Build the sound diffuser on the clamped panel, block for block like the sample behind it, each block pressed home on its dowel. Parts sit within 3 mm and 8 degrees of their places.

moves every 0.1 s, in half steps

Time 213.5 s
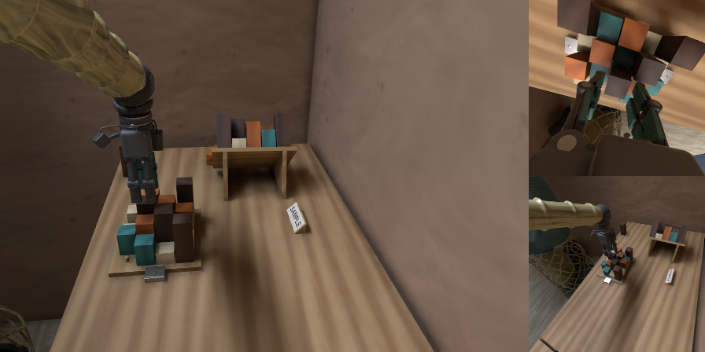C528 R438610443500600500516500401046e434498336

R497498501500500500468
hold
hold
hold
R497502501
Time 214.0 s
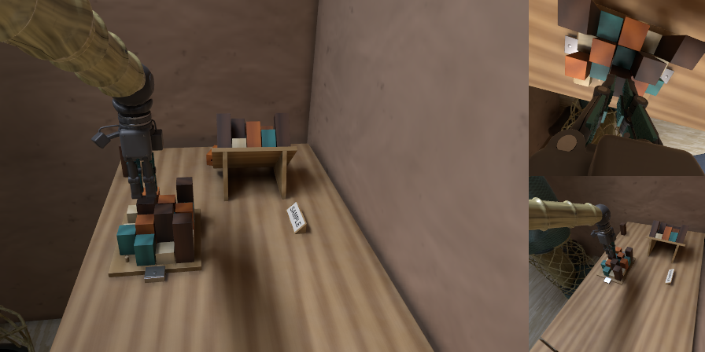C528 R438610443500600500516500401014e434498336

R497510501
R500520500
R500524500
R499522502
R499520502
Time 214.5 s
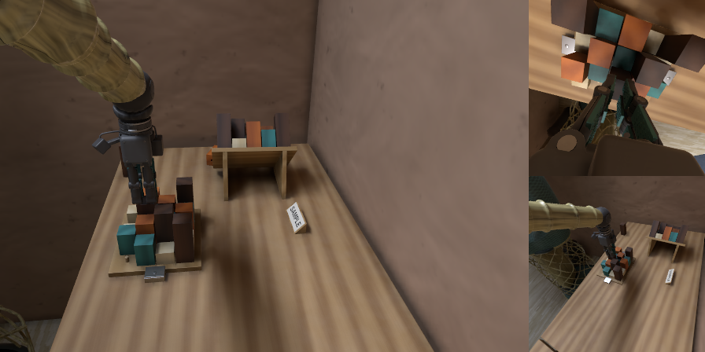C528 R437613443500600500516500401015e435499338

R499524502
hold
hold
R500508500
R498492503502500501540e496504491
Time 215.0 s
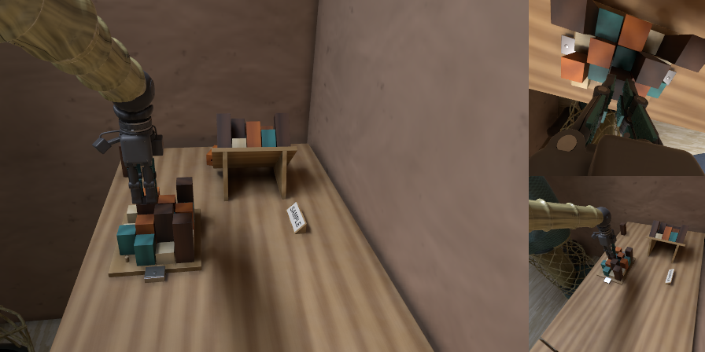C528 R438613443500600499516499401014e435498338

R492478514503500499540e496494500
R485468531501500498540e501480519
R471472559500502500532e512468564
R459484587e520460599
R455494599500502500500e522462616
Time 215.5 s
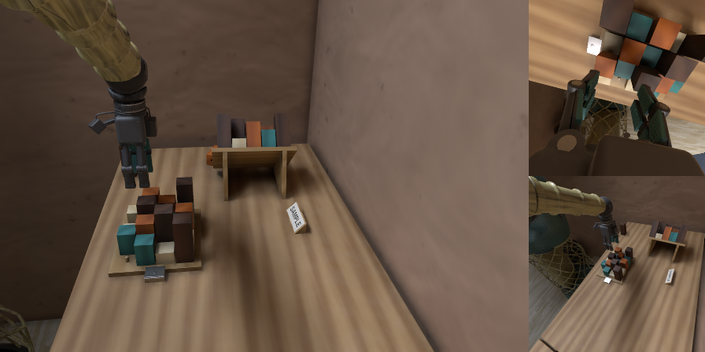C528 R432608455500600500515500401062e437492350

R454498601500504500500e520470619
R454500598502504501500e514476616
R453502600502504501500e510482616
R453500602502504501500e505484616
R453500602502506501500e499488615
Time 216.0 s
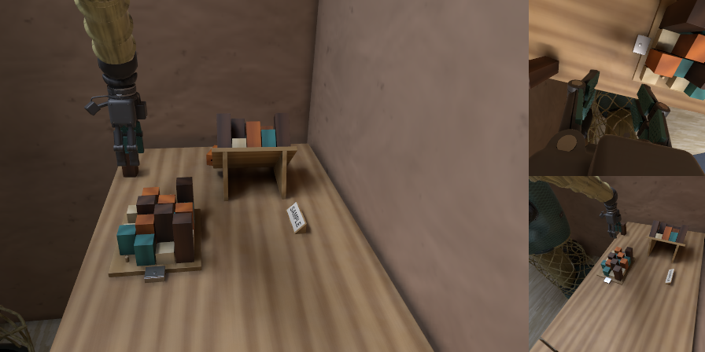C528 R418608484500600499510499401062e440486383

R455500599e495492610
R454500598503504499500e491496608
R455500599503506499500e488500606
R455502599e485502604
R454502598502504501500e481506602
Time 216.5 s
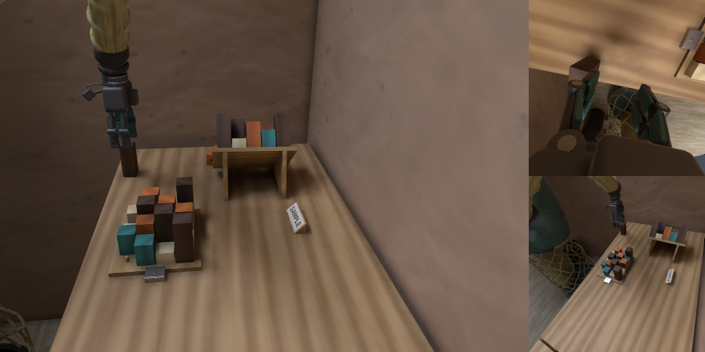C528 R407608508500600500506500400062e437484413

R455504594e481508595
R465506574500502500500e484512576
R478508552
R491506525
hold
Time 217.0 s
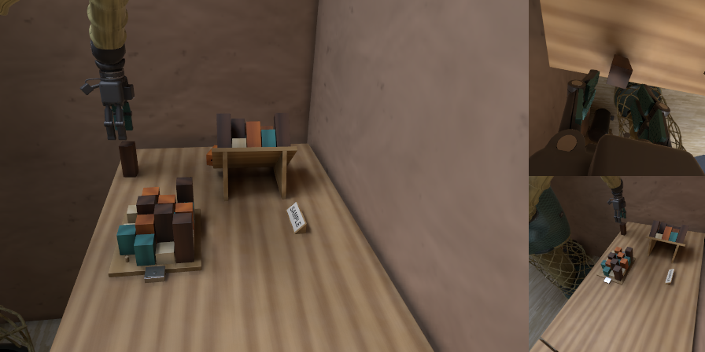C528 R399610525500600499505499400062e433486431

R500500500
hold
R500502500
R504518500
R509534500
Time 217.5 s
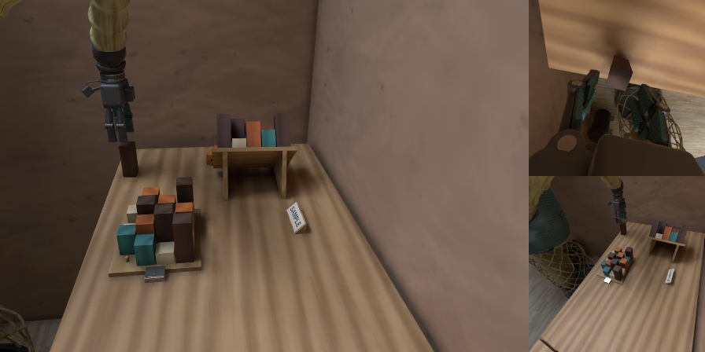C528 R400613525500600500505500400062e433487432

R506542501e509524512
R503538502500500500486
R500528500
R498516499
hold
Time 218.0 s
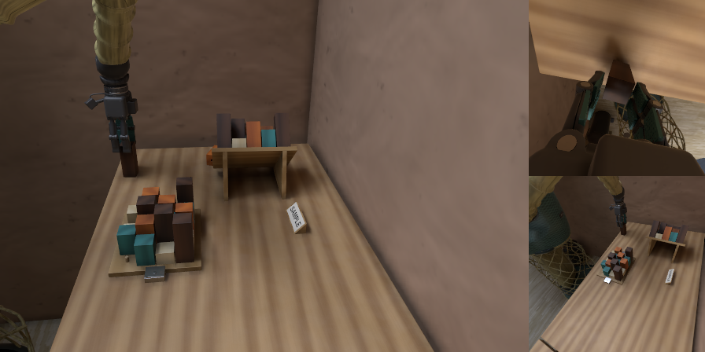C528 R401620526500600500505500400048e435492435

R500500500
R500500500500500500460
R500500500500500500460
R500500500500500500463
hold
R500496500
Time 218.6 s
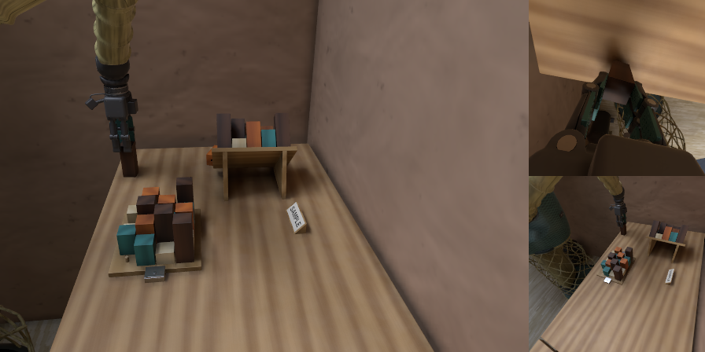C528 R401620526500600500505500400037e435492435

R500476496
R503454486e500476468
R510442462e505470438
R520444436e509468415
R526452418500498500500e511470400
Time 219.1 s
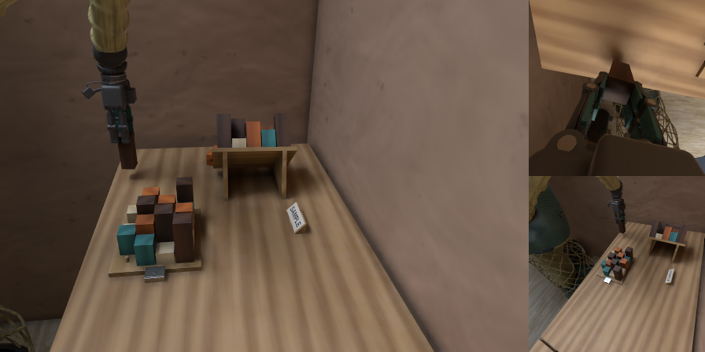C528 R403609518500600500505500400037e435485423

R528460410500496500500e511476396
R527468407500494500500e508480394
R528470406e506488393
R530472407497496501500e503494389
R531472405497494501500e500498387
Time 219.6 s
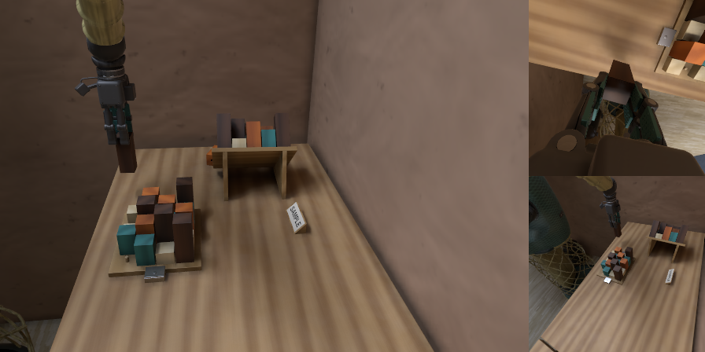C528 R411600493500600501509501400037e437481393

R529472404e495500384
R528470406498496499500e491504382
R528470406498494499500e486510384
R531472405e483516380
R530474407498496499500e479522382
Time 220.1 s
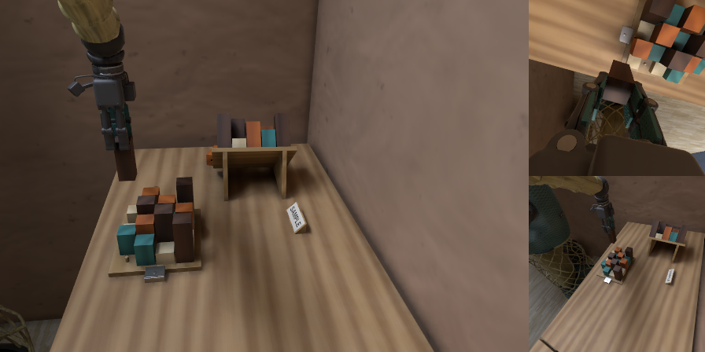C528 R419592468500600501513501401037e435483360

R527476412e476526389
R522484430498498499500e479526412
R516494452e486520444
R508500477
R503500495
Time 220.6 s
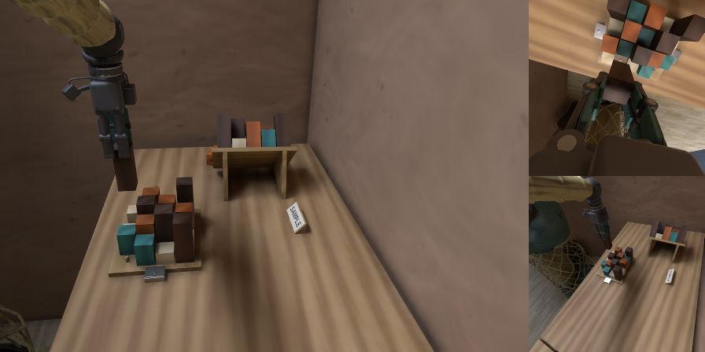C528 R424589452500600501515501401037e430489339

hold
hold
R501506498500498500500
R501518498
R500544500500498500500
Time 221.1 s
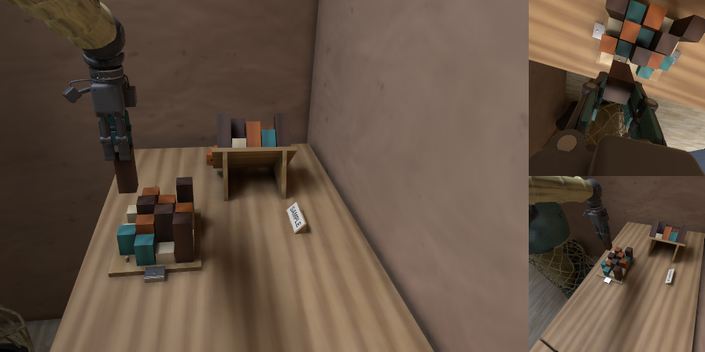C528 R424591451500600500516500401037e431489339

R500566500e522522522
R500578500e526530527
R500576500e525526526
R500560500e518520524
R499540502e513512514
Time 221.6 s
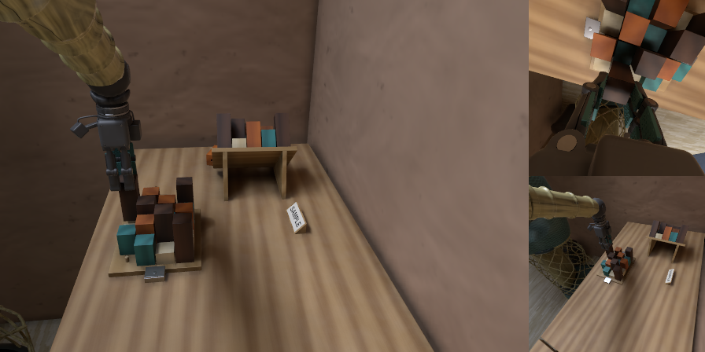C528 R424610451500600500516500401037e437495346

R497518501e506508506
hold
R500498500
hold
hold
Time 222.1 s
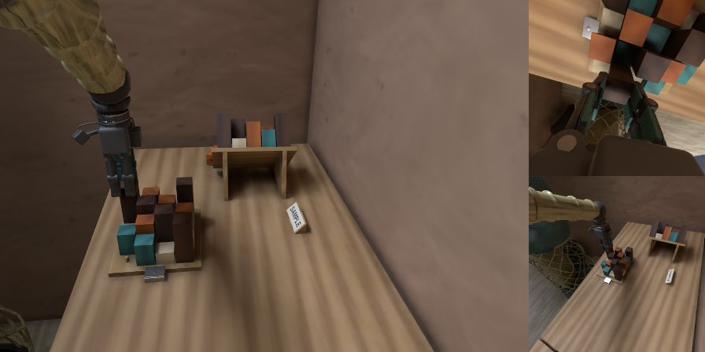C528 R424612451500600500516500401037e438496347

hold
R499504502
R499508502500502500500
R499514502
R497518501
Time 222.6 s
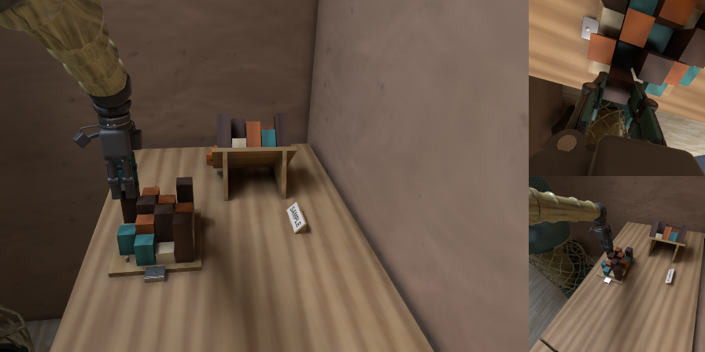C528 R424614451500600500515500401037e438496348

R498520499
R500522500
R499518502
R499518502e508512507
R499520502
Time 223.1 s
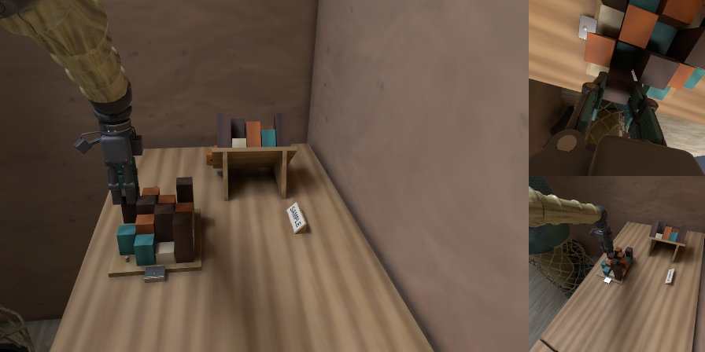C528 R424617451500600500515500401037e439498350

hold
R497508501
R497496501
R497492501
hold
hold
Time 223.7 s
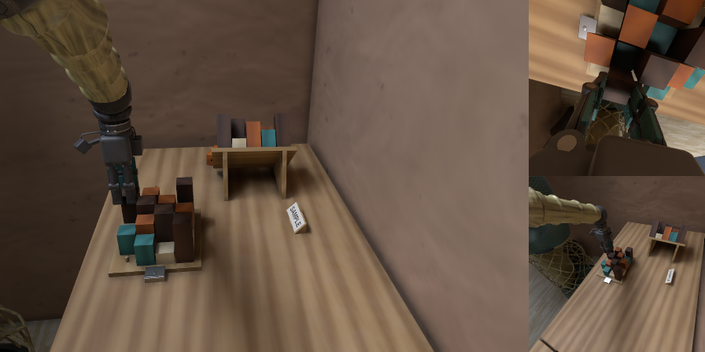C528 R424617451501600500515500401037e439497349

R499492502500500500513
hold
hold
hold
R501492505499500502540
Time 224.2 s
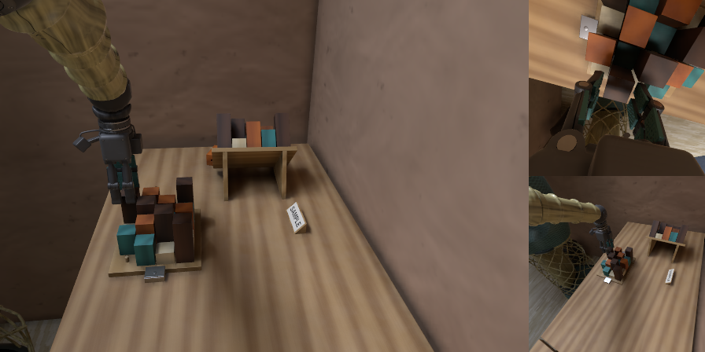C528 R424616451500600500515500401054e439497349

R504474516500500500540
R511470541500502500532e503484532
R521482572499506497500e515484571
R529496595499508497500e519484603
R532504601500508496500e518486609
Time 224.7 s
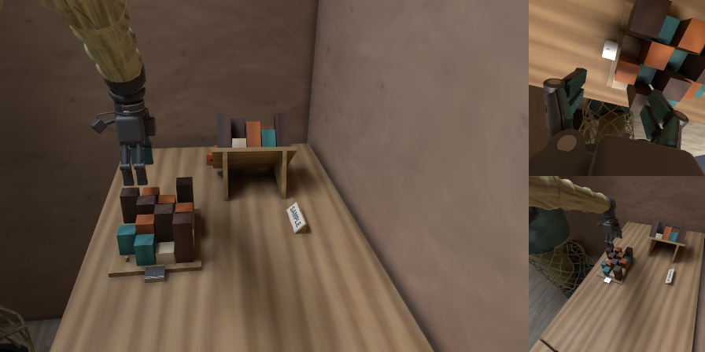C528 R430612468502600499511499401094e441493363

R532506601501510494500e515492607
R530508600501512494500e511498605
R532512601501512494500e509504606
R534514602501512494500e506506602
R534514602501512494500e503508600
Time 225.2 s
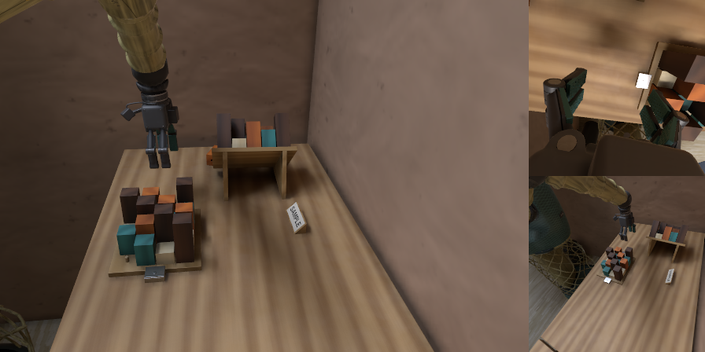C528 R439615495507600499500499400094e444492392

R532512601501512494500e500512601
R532514601502512492500e497516597
R535516600502514492500e494520596
R535516600501514494500e490524594
R533514599501512494500e489528593
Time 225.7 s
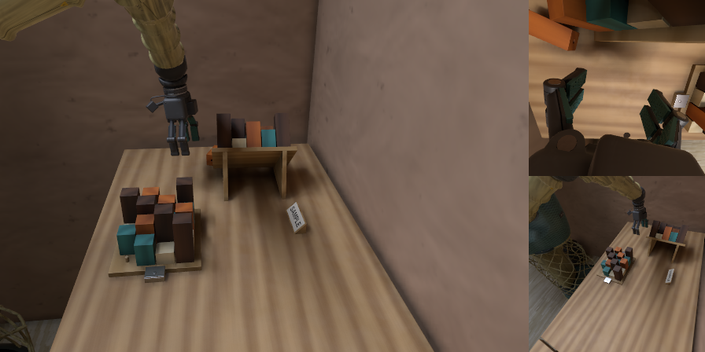C528 R448619522512599497488499401094e443498419

R533516599502510492500e487532592
R533516599502510492500e485536591
R536518599501510494500e482542593
R534522598501510494500e479546589
R531524582e482548575
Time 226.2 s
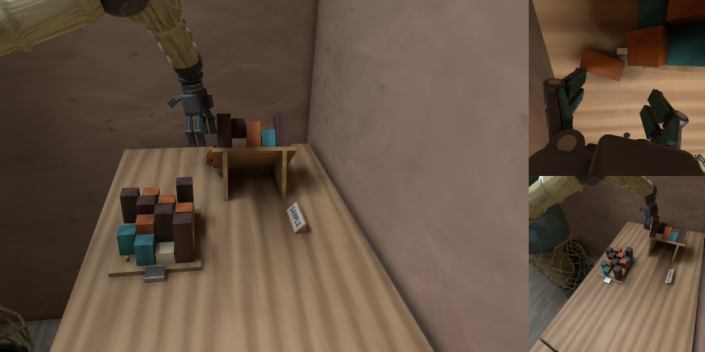C528 R455623547516599496480499402094e438508444

R523526557502504497500e489542551
R515520529e495528529
R508510509501500498500
hold
hold
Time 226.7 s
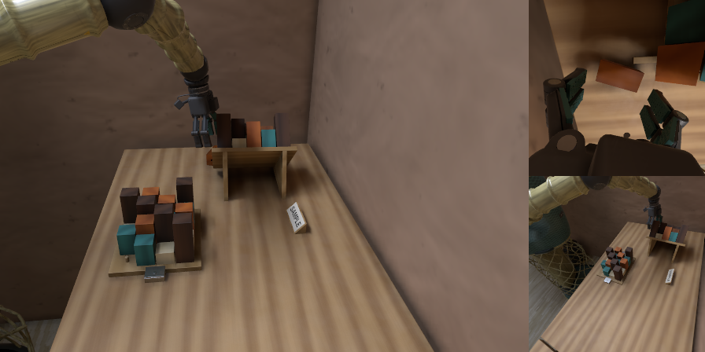C528 R459627555517598496478500402094e437515451

hold
hold
hold
R501500498
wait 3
R505516499
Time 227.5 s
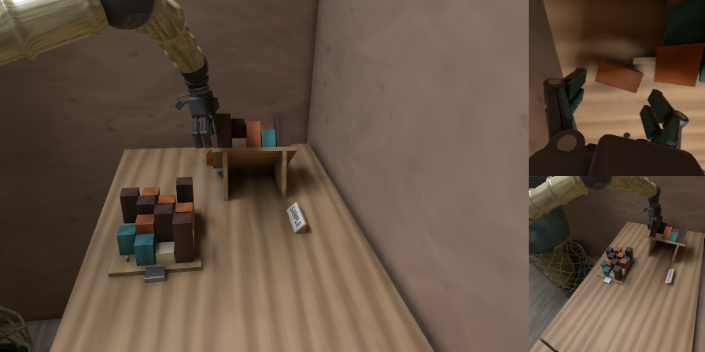C528 R459627555517598496478500402094e437515451

R513532498
R513544498
R511544497
R505534499e504524505
R503522499e504518500
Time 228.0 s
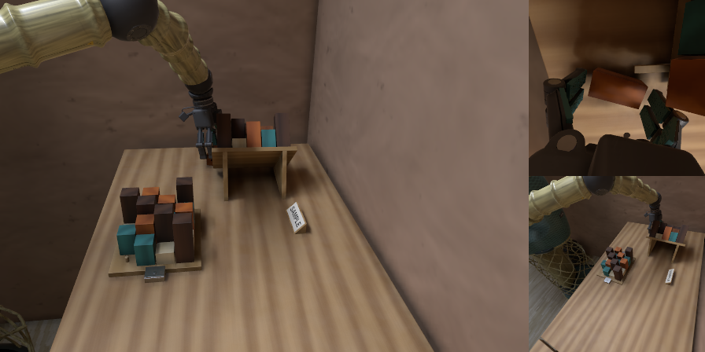C528 R462637554517598496478500402094e438521453

R501514498
hold
hold
R499498502500500500460
R499498502500500500460
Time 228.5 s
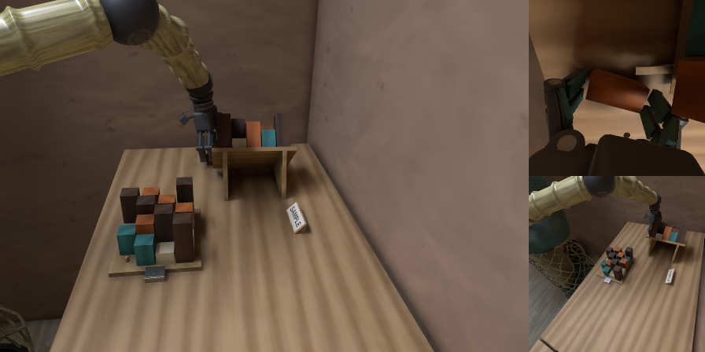C528 R462639554517598496478500402094e438522453

R500500500500500500460
R500500500500500500490
R498496499500500500490
R495480493500498500490
R490462485500496500500
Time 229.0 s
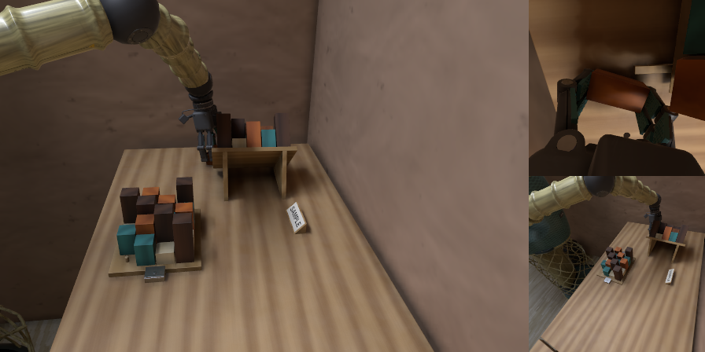C528 R462638553517598496479500402077e438521452

R483462474500484500500e509466464
R476476466500472500500e514472455
R475488463500466500500e514474455
R477492464500464500500e514480460
R475494467500464500500e514484460
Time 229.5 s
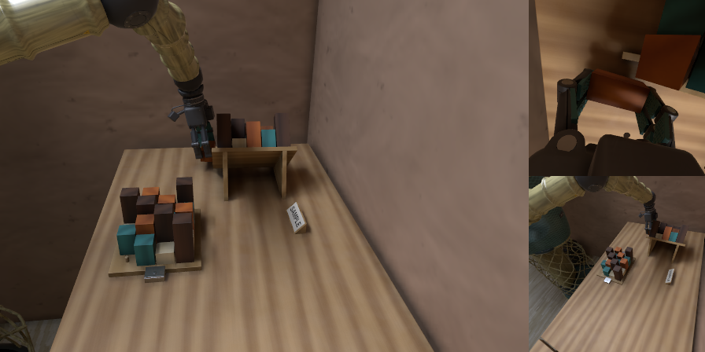C528 R456631545518598501503501400077e441512442

R476496466497464501500e513490461
R478498469497466501500
R480498470500466500500
R478498469500464500500
R478498469500466500500e513496461
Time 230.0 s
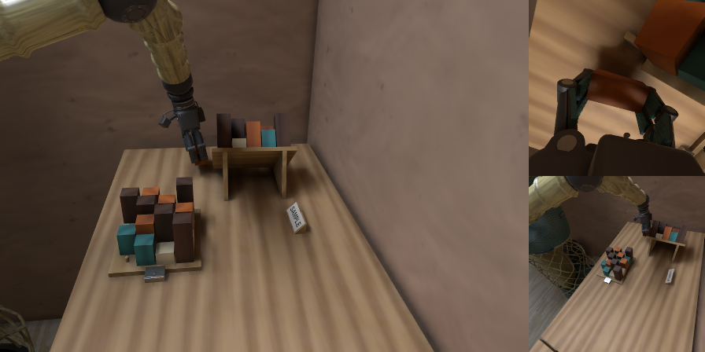C528 R450631536517598507536500407077e444509432

R479498472500466500500e513500461
R482498471500464500500e512500463
R479498472500464500500e509498464
R479498472500466500500e509498464
R479500472499466502500e510504466
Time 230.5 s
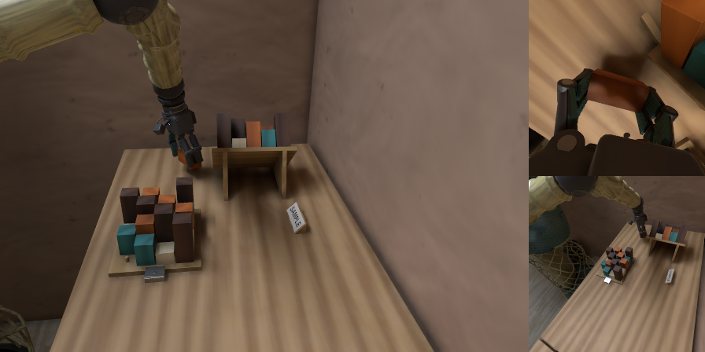C528 R445631528514598512565500424077e447508421

R482500471499464502500e509502464
R480500470500464500500e508502466
R478500469500466500500e508502466
R477500471500466500500e507502467
R478502469500464500500e507506467
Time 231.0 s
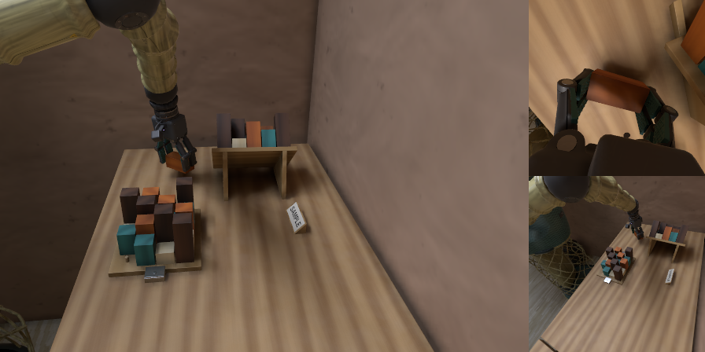C528 R439631520509598515586500449077e449509412

R478502469500464500500e507508467
R478502467500466500500e506506465
R476504466500466500500e505506466
R474506465498464499500e506504465
R472512464498466499500e507510467
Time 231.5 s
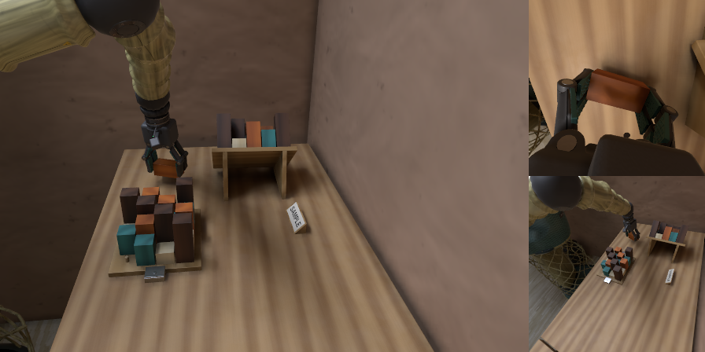C528 R434632512504598517597500477077e451510402

R473518462500468500500e506512469
R483524474500480500500e505512482
R492526486
R496524495
R497514498
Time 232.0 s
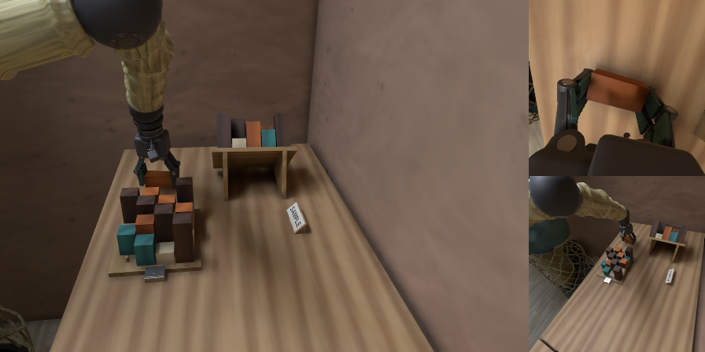C528 R429638505501598517600500496077e452513399

hold
R498500499
hold
hold
hold
R500500500500500500521
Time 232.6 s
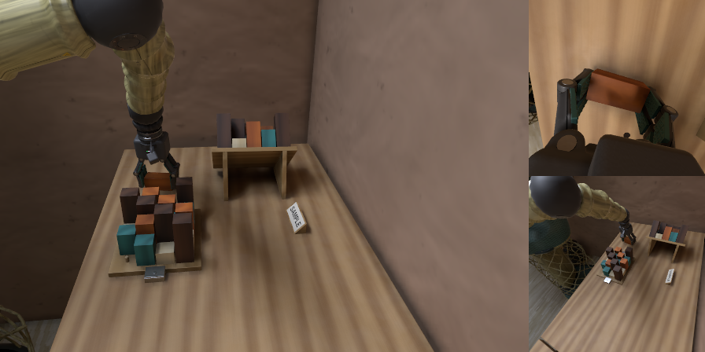C528 R429639505501598517600500495077e452513399

hold
hold
hold
R498492499
R499478497
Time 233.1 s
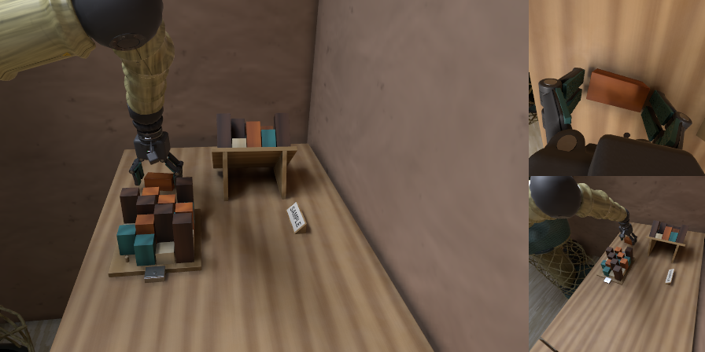C528 R429639505501598517600500496098e452513399

R499460495
R498446492e494476471
R498444492500500500460
R498450496500502500460
R492462502504510498461
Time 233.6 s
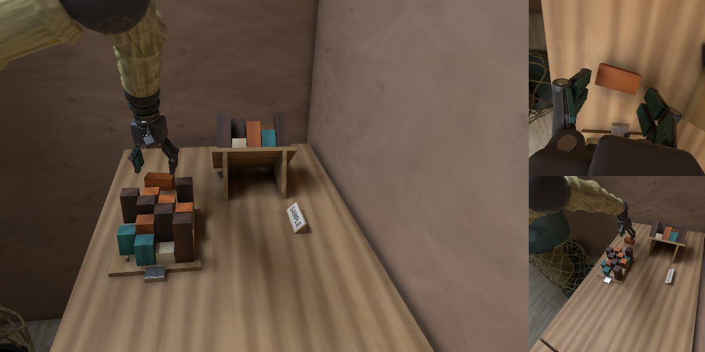C528 R429626503501598518600500495071e450506393

R488476505507522492500e490474501
R488490505509530489500e491478511
R488498505511534488500e493482517
R490500506511534488500e494486519
R488502505511532488500e496494523
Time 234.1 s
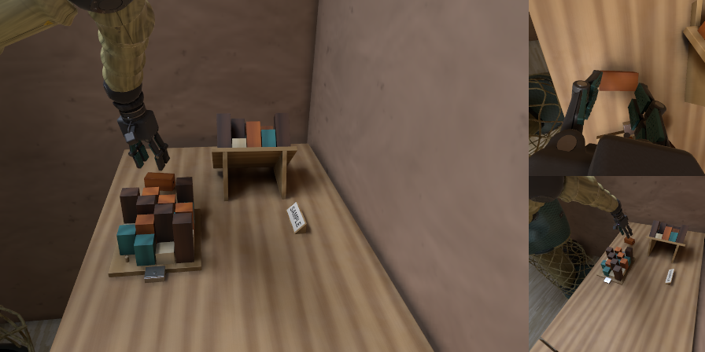C528 R426623504516596524595492468054e448501396

R489502503511532488500e499502522
R492502502511534488500e501504523
R491504504510534487500
R491502504511532485500
R491502504512532486500e504518530
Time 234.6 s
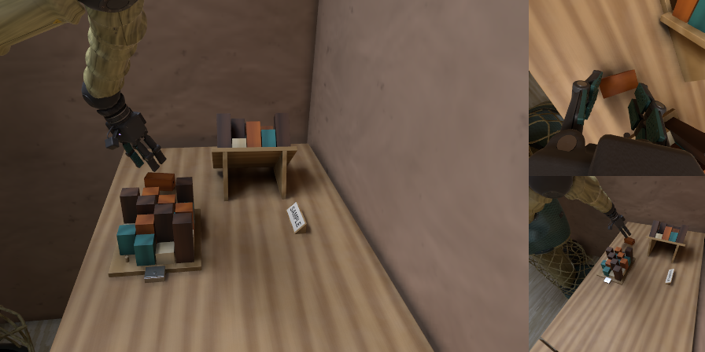C528 R423623505536590526579486440054e448502403

R492504502511534488500e506524533
R493504501511534488500
R491502504511532488500
R489504503511532488500
R492504502510532487500
